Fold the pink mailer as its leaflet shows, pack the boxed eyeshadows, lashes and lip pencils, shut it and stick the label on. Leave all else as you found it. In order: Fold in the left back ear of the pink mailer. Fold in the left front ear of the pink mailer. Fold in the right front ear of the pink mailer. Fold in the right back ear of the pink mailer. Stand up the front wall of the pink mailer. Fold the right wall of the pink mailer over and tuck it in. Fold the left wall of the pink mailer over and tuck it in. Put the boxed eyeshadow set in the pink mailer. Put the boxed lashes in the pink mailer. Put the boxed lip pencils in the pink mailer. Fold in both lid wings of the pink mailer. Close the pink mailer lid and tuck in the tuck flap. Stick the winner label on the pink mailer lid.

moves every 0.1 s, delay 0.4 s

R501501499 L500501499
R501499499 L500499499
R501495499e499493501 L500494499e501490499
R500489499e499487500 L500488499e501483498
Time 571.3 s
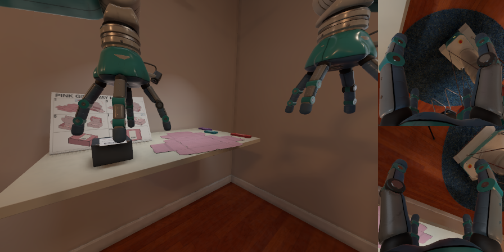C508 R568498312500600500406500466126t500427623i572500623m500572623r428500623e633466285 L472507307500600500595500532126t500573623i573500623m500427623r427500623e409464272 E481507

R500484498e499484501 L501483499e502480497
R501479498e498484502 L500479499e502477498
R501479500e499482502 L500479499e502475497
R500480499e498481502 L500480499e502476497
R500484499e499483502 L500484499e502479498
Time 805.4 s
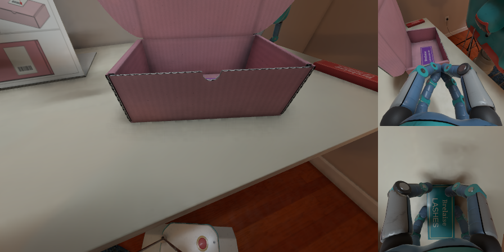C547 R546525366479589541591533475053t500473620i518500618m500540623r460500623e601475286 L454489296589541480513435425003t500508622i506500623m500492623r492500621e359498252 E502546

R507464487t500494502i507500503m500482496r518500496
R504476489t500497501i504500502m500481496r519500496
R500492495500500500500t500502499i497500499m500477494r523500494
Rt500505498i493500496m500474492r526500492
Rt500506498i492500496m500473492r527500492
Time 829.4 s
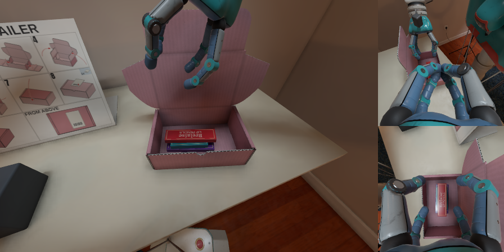C547 R493519303447585499559538571070t500459623i541500623m500542623r458500623e584491282 L454490296589541480513435425003t500508622i506500623m500492623r492500621e363505248 E502546

hold
hold
hold
hold
hold
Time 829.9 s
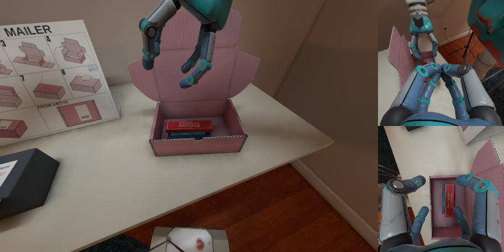C547 R491519306447585499559538571070t500459623i541500623m500542623r458500623e579491287 L451490299589541480513435425003t500508622i506500623m500492623r492500621e361506252 E502546

hold
hold
R508501501504493499500t500502500i498500500m500497500r502500500 L497506504507503503500
R519500503508487498500t500511500i489500500m500489500r511500500 L498510507513505506500t500502500i499500498m500499499r499500500
R523500504509485498500t500512500i488500500m500488500r512500500 L498511509516506507500t500511501i509500500m500489501r491500501
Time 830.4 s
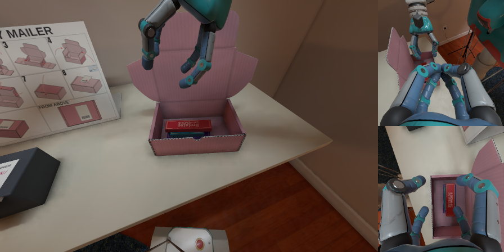C547 R491519306447585499559538571070t500459623i541500623m500542623r458500623e579492288 L451490299589541480513435425003t500508622i506500623m500492623r492500621e361506253 E502546

R521500505509484498500t500512500i488500500m500488500r512500500 L497513510516506507500t500517501i517500500m500481501r485500502
R521501505509484498500t500501500i498500500m500497500r503500500 L496513510516506507500t500516501i518500501m500482501r485500502
R522501505509485498500t500508497i488500496m500487496r512500496 L497512509515506507500t500509500m500488500r489500501
R522500505509485498500t500503500i497500500m500496500r503500500 L497512509516506507500m500495500
R521500505509484498500t500504500i496500500m500496500r504500500 L497513510516506507500m500499500
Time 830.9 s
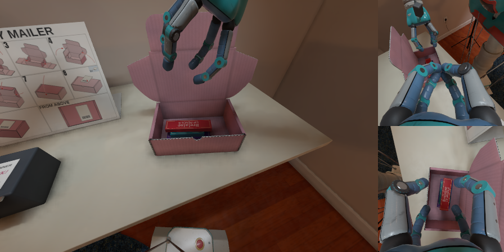C546 R498519308449586500548529583054t500467623i534500623m500535623r465500623e585490288 L451493301584550482512449415008t500511622i508500623m500490622r490500622e362504257 E502546

R521501505509484498500t500504499i493500498m500493498r507500498 L497513510515506507500i501500500
R522501505509484498500t500515494i477500490m500477489r523500490 L497513509516506507500t500499500m500501500
R522501504509484498500t500503499i496500499m500495499r504500499 L497512509516506507500
R521500504509485498500t500506498i492500497m500492497r508500497 L497512509515506507500m500501500
R521501505509485498500t500491504i513500506m500514506r487500506 L497513509515506507500
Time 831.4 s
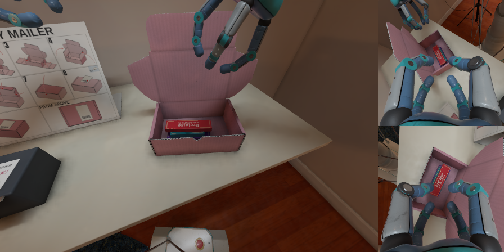C546 R511518311452588500522511597036t500475622i525500622m500525623r474500622e595488284 L451499307575566490506478403040t500526623i525500624m500473623r475500623e363502261 E502546

R521501505509484498500 L497513510516506507500m500501500
R521500504509484498500 L497513512514509507500
R521500506509485498500 L496514514511511508500
R524502514509485498500 L497515516509512508500
R528502523509484497500 L498514517509513508500
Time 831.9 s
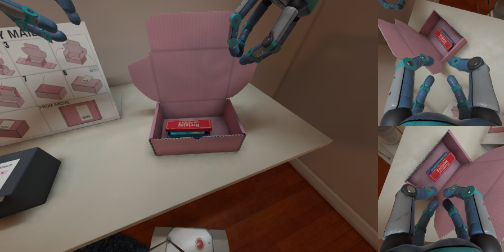C546 R523518313454589502496495600016t500483620i514500619m500513619r486500619e604486280 L451504312565576501496505400038t500525623i525500623m500474623r475500623e363500262 E502546

R529501527509484497500 L498514516509513508500
R528501528509485498500 L497515516509513508500
R528502529509484498500 L497515516510513509500
R524503527508484498500 L499514516510513508500
R509507523508484498500 L504516517508514506500
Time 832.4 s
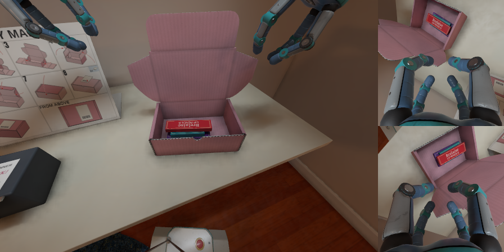C546 R539518321456590505464477590036t500475623i524500623m500524623r475500623e611484274 L451512321553584508472527408037t500525623i525500623m500475623r475500623e366498268 E502546

R492511517507484498500 L508518516507514504500
R489509510504490499500 L506513510504509502500
R494503503
hold
R497500498500500499500
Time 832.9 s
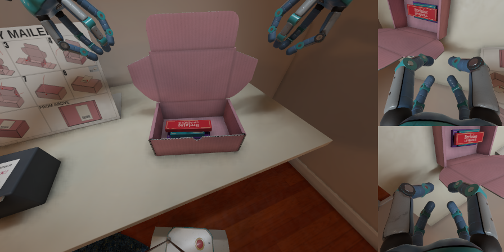C546 R552519336457590508439465571036t500475623i524500623m500524623r475500623e612483274 L452519330543590511446535424037t500525623i525500623m500475623r475500623e371497274 E502546

R495502499t500501500i499500500m500499500r501500500 L498503500i499500500m500501500r501500500
R488508499t500504499i493500498m500494498r506500498 L506509500t500496499i493500498m500507498r506500498
R482514498500500500500t500501500i499500500m500499500r501500500 L514515500t500498500i498500500m500502500r502500500
R482516498t500504499i494500498m500495498r506500498 L515516501t500495499i492500498m500507498r507500498
R484514498t500499501i502500501m500502501r498500501 L512515500t500500501i502500501m500498501r499500501
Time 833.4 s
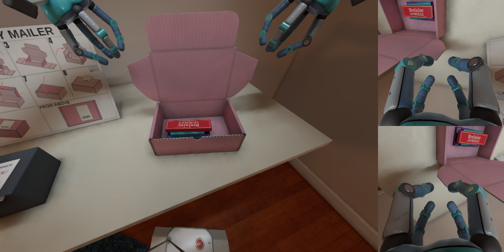C546 R550521338457590507433463564036t500475623i524500623m500524623r475500623e609484276 L454522333542590511439537430037t500525623i525500623m500475623r475500623e374497276 E502546

R486513498 L510514499
R487512498 L508513500m500497501r497500501
R491507499 L504509500t500501500i502500500
R496503499i501500500 L500504499500500500500
hold
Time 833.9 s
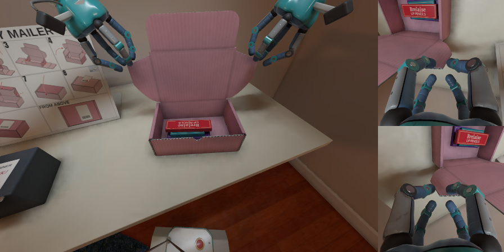C546 R543527338457590507433463564029t500478623i520500622m500521622r479500622e605487278 L460527333542590511439537430028t500521622i520500622m500480622r480500622e378500278 E502546

hold
Rt500505500i495500500m500496500r504500500 Lt500496500i496500500m500504500r504500500
Rt500506500m500495500r505500500 L498502500t500495500i495500500m500505500r505500500
Rt500506500i495500500r505500500 Lt500495500m500505500r505500500
Rt500506500i494500500m500495500r505500500 Lt500495500i495500500m500505500r505500500
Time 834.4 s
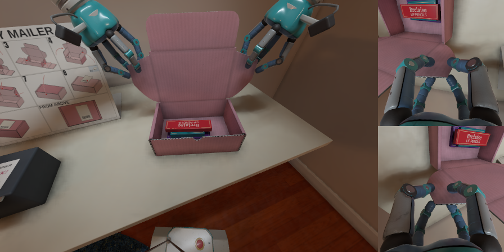C546 R540530338457590508433463564033t500477624i523500623m500523623r477500623e604489279 L463531333541590511439537430033t500523623i523500623m500477623r477500623e380502279 E502546

Rt500506500i495500500m500495500r505500500 Lt500495500i495500500m500505500r505500500
Rt500506500i494500500m500495500r505500500 Lt500495500i495500500m500505500r505500500
Rt500506500i494500500m500495500r506500500 Lt500495500i495500500m500506500r505500500
Rt500506500i494500500m500495500r506500500 Lt500495500i495500500m500506500r505500500
Rt500506500i494500500m500495500r506500500 Lt500495500i495500500m500506500r505500500
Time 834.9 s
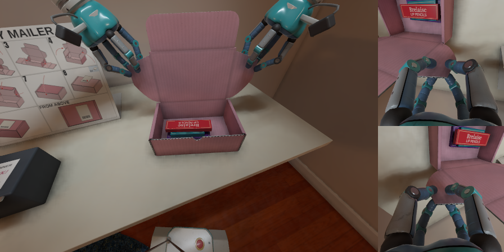C546 R540530338457590508433463564022t500483624i518500623m500518623r481500623e604489279 L463531334541590511439537430022t500518623i519500623m500482623r482500623e380502279 E502546

Rt500503499i494500499m500494499r506500499 Lt500495500i494500500m500506500r506500500
Rt500501498i494500499m500499499r501500499 Lt500500499i494500500m500501500r506500500
Rt500508496i491500495m500491495r510500495 Lt500501499i494500499r501500499
Rt500519489i477500484m500477485r524500484 Lt500493496i491500495m500512494r510500494
Rt500527481i467500470m500466472r535500471 Lt500481490i477500483m500526482r524500483
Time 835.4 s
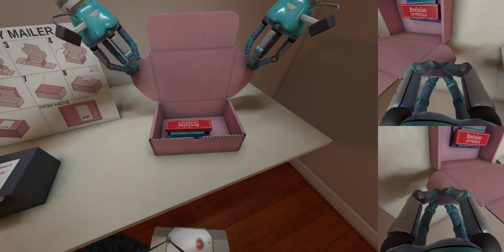C546 R540530338457590508433463564008t500491624i510500624m500513624r488500624e604489279 L463531334541590511439537430009t500511623i513500623m500488624r488500623e380502279 E502546

Rt500528477i465500465m500464468r536500466 Lt500474482i467500470m500537469r535500470
Rt500527478i465500466r535500468 Lt500474480i465500466m500537465r536500466
R498500499m500467470 Lr535500467
Lm500536466
hold
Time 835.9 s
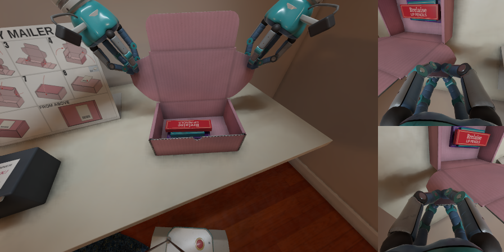C546 R540530338457590507433463564003t500493623i507500623m500510623r491500623e604489279 L463531333541590511439537430005t500509623i508500624m500491624r491500623e380502279 E502546

hold
R497500497497507501500 L498501498498493499500
R496500495494515501500 L499501496495486498500
R495500493493518501500 L500501494494483497500e526505514
R495501493493518502500 L500502494494483497500
R494501493493518502500 L501502494494484497500
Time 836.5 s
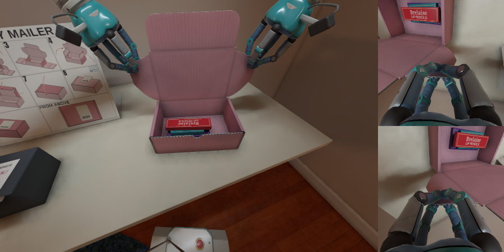C546 R540530338457590507433463564001t500494623i506500623m500508622r492500623e604489279 L463531334541590511439537430001t500507622i507500623m500493623r493500622e380502279 E502546

R493500493492518502500e515501488 L502501494493484496500
R491500491492518502500 L504501493493483496500
R490500490492518503500 L505502493493483496500
R489500490492517503500 L506502492494484496500
R488501491493517503500 L507502492494484496500
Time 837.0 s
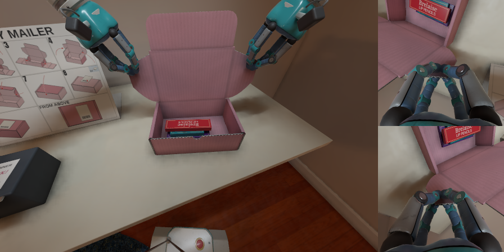C546 R539530335457590510460471587001t500494623i506500623m500508622r492500623e605490277 L464531331541590514466529411000t500507622i507500623m500493623r493500623e380504277 E502546

R487501491492517504500 L508502492493484495500
R486501492492517504500i465499465m500467471r534499468 L509503493493484495500
R485502492492517504500 L510503493493484494500
R484502492492517505500 L511504494493485494500i465500465m500535467e536509516
R483503493491517505500 L512504494492485494500
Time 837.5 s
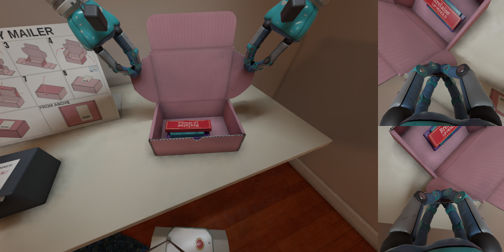C546 R537530332458590513493483598001t500493623i507500623m500508622r492500623e606490276 L466530328540590517497520402001t500507622i507500623m500493623r493500623e381507276 E502546

R482503494491516505500i464499464r534499469 L513504495492485494500
R482503495491516505500 L513505496493485493500
R481504495491516506500t500529477i463499464m500468472r534499469 L514505496493486493500
R481504496491515506500t500529476i463499463r534499469 L514506497492486493500t500472478i464500466m500536466
R481504498491515506500t500530476i463500464m500466470r535500467 L515506497492486492500
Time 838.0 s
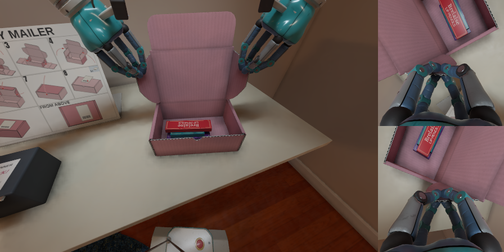C546 R534529329459590516525494597002t500492624i508500623m500508622r492500623e605492277 L469530326539590519526509404002t500508623i508500623m500493623r493500623e385511276 E502546

R481504499491515506500e508506492 L515506499493486492500
R481504498491514507500 L515506499492487492500
R484504498493507506500 L515506499492487492500e542506514
L516507499493488492500
L513506499495494492500
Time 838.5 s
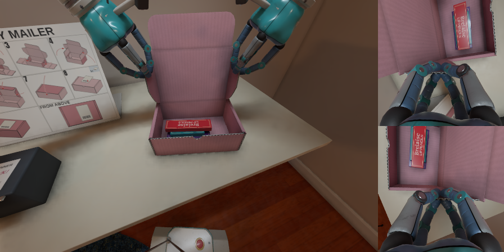C546 R528529329460590519559509581004t500491625i508500624m500509621r492500623e602494278 L474530325538590522558496419004t500510624i509500624m500492622r493500623e390514276 E502546

hold
hold
hold
hold
R493502496502489504500t500518490i477500485m500480488r520500487 L501503498502510497500t500483490i477500485m500521486r520500486
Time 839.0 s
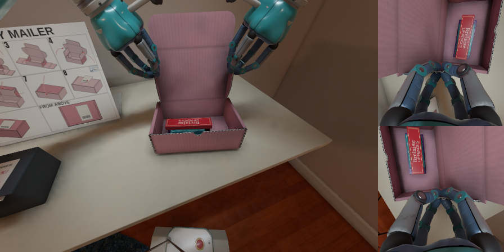C546 R527529329462590519568514572005t500491625i509500624m500509621r492500622e600493280 L477530326536590523575487435006t500511625i510500624m500492622r493500622e396517277 E502546

R497502496505482502500t500501500i499500500m500499500r500500501 L496503498505518499500t500499500i499500500m500500501r499500501
R500501496506478501500t500499500i501500500m500501500r498500500 L494502498506521499500t500501500i501500500m500499500r497500501
R502501497506478500500t500498499i502500499m500503500r496500500 L493501498507521499500t500502499i503500499m500497500r496500500
R504501498506479499500t500498499i503500499m500503500r495500500 L491501498507520501500t500502498i503500499m500497499r495500500
R505501499506480498500t500493498i509500499m500507500r491500501 L490502499507520502500t500506498i508500499m500493499r491500500e515491515
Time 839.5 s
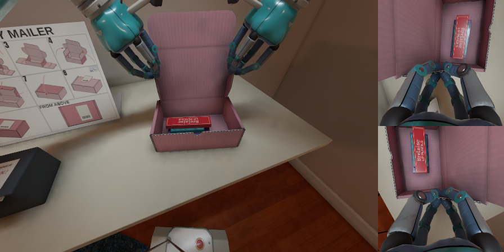C546 R527530329460590519563512577006t500490625i509500625m500509621r493500622e600494279 L477531325537590522570488430006t500512625i510500624m500492622r495500621e395517276 E502546

R506501501507481498500t500485497i515500499m500517500r485500501 L489501501507519502500t500513498i513500499m500484499r484500501
R507501502507481498500t500488498i512500499m500519499 L488502502507518503500t500510499m500483500
R507501503507482497500t500494499m500519499r491500500 L488502503507518503500t500506500m500484500r490500501
R507501502507482497500m500514499 L488501503506517503500t500501500m500489500
R508497499506484497500m500501501 L487497499505515502500i501500500m500498501
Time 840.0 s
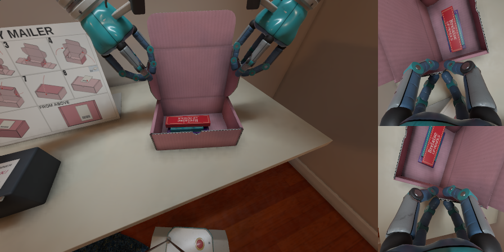C546 R530530328457589514532500595019t500484624i515500624m500516622r486500623e604492277 L474531325541589519541500409019t500517624i516500624m500485622r488500622e388514276 E502546

R510492495504487498500m500493501 L486492494505513502500m500505501
R512486490503491498500m500489501 L484487489504510501500m500507501
R514483487502493499500m500491501 L482484486502507500500
R508488490501496499500 L487490490e517494516
Lm500502500e525498520
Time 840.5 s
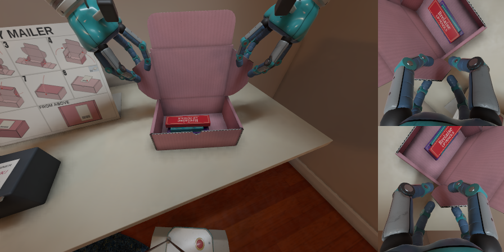C546 R536529329457589512500486599047t500475623i525500623m500536622r475500623e607491276 L468529325541590517510514401044t500525623i525500623m500468622r476500623e383509275 E502546

L498501500
L498502500500500500500
hold
hold
hold
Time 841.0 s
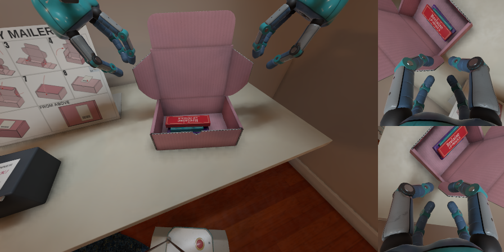C546 R541523326457590512492483598037t500475623i525500623m500525623r475500623e612486273 L463524321541590516502517401037t500525623i525500623m500475623r476500623e377506273 E502546

hold
L497501500
R497502499
hold
hold
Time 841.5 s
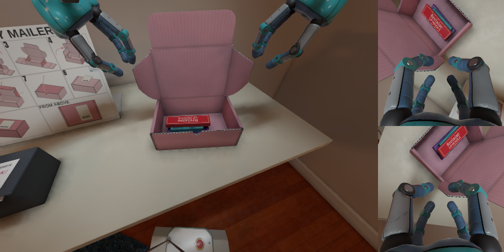C546 R541523326457590512492483598037t500475623i525500623m500525623r475500623e612487273 L463524321541590516501517401037t500525623i525500623m500475623r476500623e377506273 E502546

L498502500
hold
R498495501497502501500t500494500i507500500m500506500r493500500 L496501502497498497500t500508500i509500500m500491500r490500500
R498486504493507504500 L491500505492495492500t500517500i517500500m500483500r482500500
R498479505489510506500m500506500 L488500507488494489500t500524500i524500500m500475500r475500500
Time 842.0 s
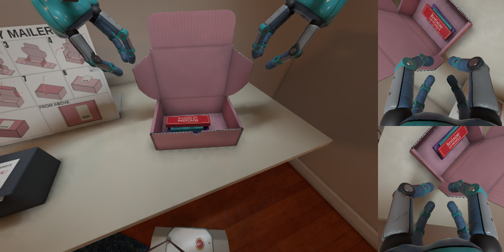C546 R541523326457590512492483598037t500475623i525500623m500525623r475500623e612487273 L463523321541590516501517401037t500525623i525500623m500475623r476500623e377506273 E502546

R499477505488511506500 L488500507487493489500t500527500i528500500m500472500r472500500
R500477506488511506500i501500500 L489499507487493489500t500521500i523500500m500477500r477500500
R500478506488511506500 L489499507487493489500
R499478506488510506500 L488500507487493489500
R499477506488511506500 L488500507486493489500
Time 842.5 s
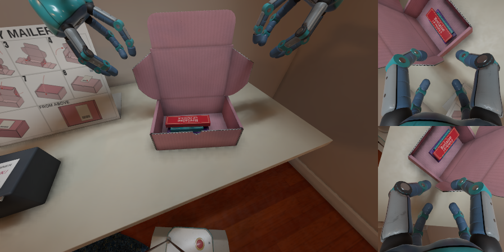C546 R541516327452588506503495600048t500469623i531500623m500531623r469500623e611485274 L461523323550586508509504401073t500544623i542500623m500458624r458500624e376507272 E502546

R495481506488511506500 L488500506486493489500
R488487505489511506500 L489500506487493490500
R482491504489511506500 L489500506487493490500
R479492505489511506500 L488500507487493489500
R480493505489510506500 L489500507488493489500
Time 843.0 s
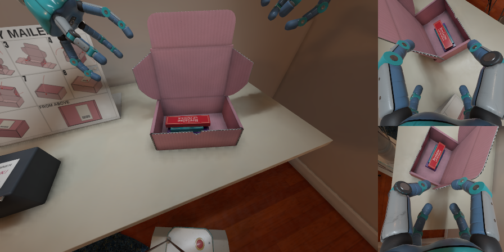C546 R542503331443582498523518596049t500469623i532500623m500532623r468500623e610480277 L456521327566575495520476405108t500561623i561500623m500439624r439500623e376510270 E502546

R480493504488510506500 L489500507487493490500
R481492505488511506500 L489500506487493490500e521503514
R480492505488511506500 L489500506487493489500
R484494503491509504500 L491501505490495492500
R491498501496504502500 L495501502495498496500
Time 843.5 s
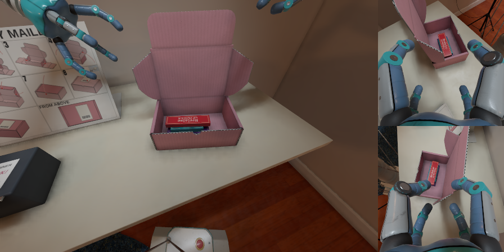C546 R534498333433574494536539585049t500469623i532500623m500532623r468500623e604480281 L452520330579561489525453415108t500561623i561500623m500439624r439500623e377512269 E502546

L498501500499499499500
hold
hold
hold
hold
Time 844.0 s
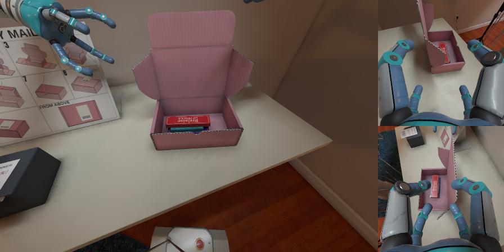C546 R527494336426567493543556570049t500469623i532500623m500532623r468500623e600481283 L448518333588546487523434429108t500561623i561500623m500439624r439500623e380514269 E502546

L499502499
hold
L499503500
hold
hold
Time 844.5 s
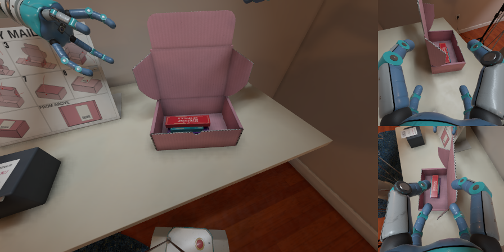C546 R527494335426566493543556571049t500469623i532500623m500532623r468500623e600481283 L448518333588546487524434429108t500561623i561500623m500439624r439500623e379514268 E502546

L500503479501495505500t500494500i497500500m500503500r503500500
L502505458503490511500t500487500i489500500m500511500r511500500
L505507450504489513500i489500500r511500500
L510509455503490514500i489500500m500511500r511500500e495503491
Re514501491 L522516470501494516500t500496500i489500500m500511500r511500500e512500516
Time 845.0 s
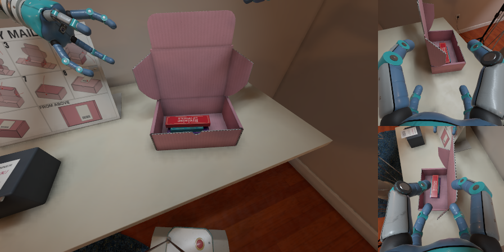C547 R527495335426567493543556571049t500469623i532500623m500532623r468500623e600481283 L448519332587547488526435429108t500561623i561500623m500439624r439500623e380514268 E502546

L531522484500498518500i489500500m500511500r511500500e528497540
L536524490499500519500t500496500i488500500m500511500r512500500
L536524491499501518500t500494500i495500500m500505500r505500500
L539524495499501518500t500492500i495500500m500505500r505500500
L543523499499500518500t500498499i495500499m500505499r505500499
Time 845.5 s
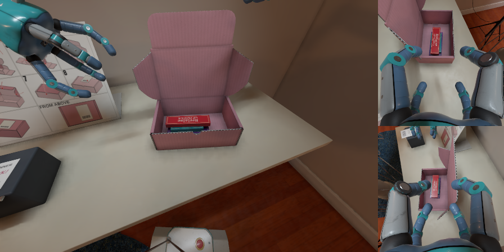C546 R527494335426567493543556571049t500469623i532500623m500532623r468500623e601480283 L457525311571570504554450432080t500548623i546500623m500454624r454500623e369518253 E502546

L546522504499500517500t500489498i481500495m500520495r520500495
L547522507499500517500t500498500i498500500m500502500r502500500e587490549
L546523508499500516500t500489498i489500497m500512497r511500497e591488540
L543525507499500515500t500501501i509500502m500491502r491500502e589485531
L531528505500500512500e576486519
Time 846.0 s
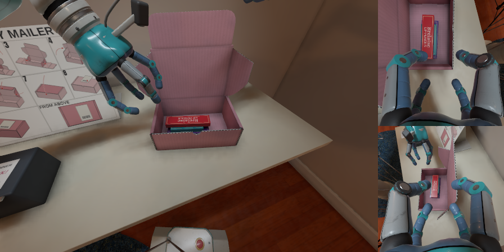C546 R527494335426567493543556571049t500469623i532500623m500532623r468500623e601480283 L479538309543590502567470432063t500541623i536500623m500464623r464500623e385516271 E502546

L519531502500500509500e562491509
L507531501500500505500e547497503
L501527500
L498517496
L498507493
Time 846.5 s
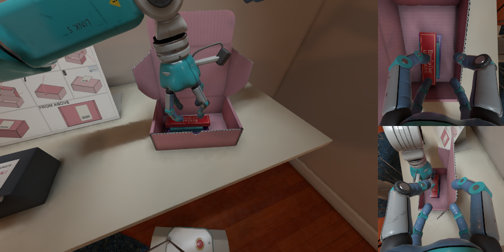C547 R527494335426567493543556571049t500469623i532500623m500532623r468500623e601480283 L499549313518598501573487433053t500535623i532500622m500468623r468500623e415513285 E502546

L499502488
L499502485
L499501483
L499501483
L499501484r499500500
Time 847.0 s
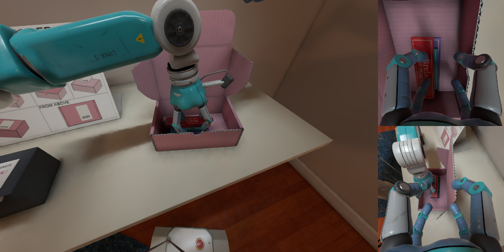C546 R527494335426567493543556571049t500469623i532500623m500532623r468500623e601480283 L502560311514599501573491433059t500536623i536500623m500464623r464500623e419515284 E502546

L499501485
L498500491
L498498500
hold
hold
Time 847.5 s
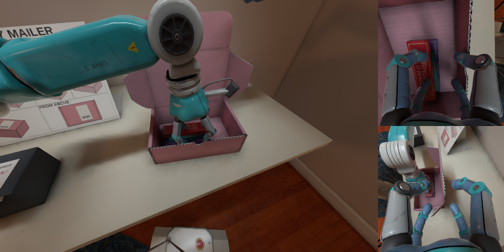C546 R527494335426567493543556571049t500469623i532500623m500532623r468500623e601480283 L502560303514599501573490433059t500536623i536500623m500464623r464500623e418517282 E502546

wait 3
L499500500
hold
L498500500
hold
hold
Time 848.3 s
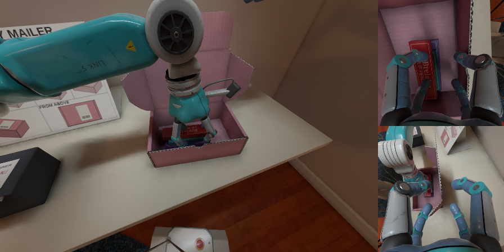C546 R527494335426567493543556571049t500469623i532500623m500532623r468500623e601480283 L502560302514599501573490433059t500536623i536500623m500464623r464500623e418518282 E502546

Rt500501500i498500500m500498500r502500500 L498482501t500503500i503500500m500497500r497500500
Rt500503499i495500499m500494498r505500499 L496465501500499499500t500512500i511500500m500488500r489500500e528483513
Rt500501500i498500500m500498500r502500500 L483466496500496494500t500519500i520500500m500480500r480500500e510492506
Rt500504499i495500499m500494498r505500499 L468474489501493489500t500521500i522500500m500478500r478500500e488502497
Rt500499501i501500501m500502501r499500501 L458480487501493486500e476507491
L456482487501494483500e472508486
Rm500503501 L456483488502496482500e470507481
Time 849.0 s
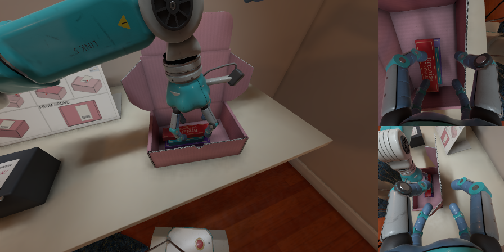C546 R527494335426567493543556571047t500470623i530500623m500530623r470500623e601480283 L502552303514599501574490433066t500540623i539500623m500461623r461500623e417515284 E502546

Ri501500500r499500500 L456484490502498482500e471505478
L455486492502499481500
R497502499 L454486493502500481500
R491505499500497500500 L456485500502502481500
R485508499500494500500 L458484507502503481500e488499484
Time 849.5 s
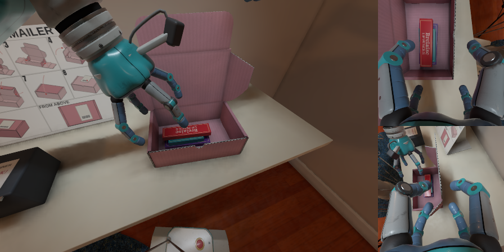C546 R527494335426566493543556571046t500470623i529500623m500529623r471500623e601480283 L483539296539592507575472440108t500561623i561500623m500439624r439500623e390520271 E502546

R482509499500493499500 L459483512502503481500e496501491
R482510499501494499500 L462483514501504482500e502502501
R482512498501496500500 L471487522501505485500
R482515497 L482492532500506489500
R482516497 L490494539499506491500
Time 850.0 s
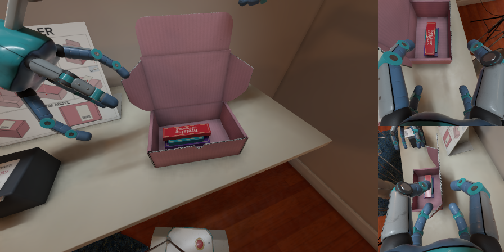C546 R525496335426566490541556572046t500470623i529500623m500530623r471500623e598481285 L463530294565576509563454437108t500561623i561500623m500439623r439500623e365518245 E502546

R482516496 L493495542498505493500
R481516495 L493496543498505493500
R483515495 L493497540499504494500
R488510497 L495500525499502496500
L497501508
